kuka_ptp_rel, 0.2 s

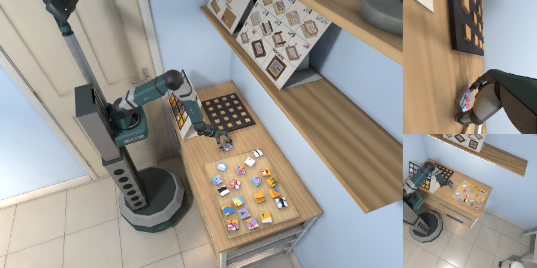R joints 21 54 114 -39 -53, 581 -224 17, 19 -59 -79, 95 31 0, 37, tips 15 11 124, 15 83 126, 6 43 74. Torso joints 677. Base. Camera 162 -1058 1227, 19 62 -76, 93 -36 -6

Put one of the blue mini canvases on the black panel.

GRIP(30.7)
SET_thumb({thumb_x -0.1, thumb_y 4.9, thumb_z 0.0})
SET_index({index_x -0.1, index_y -4.6, index_z 0.0})
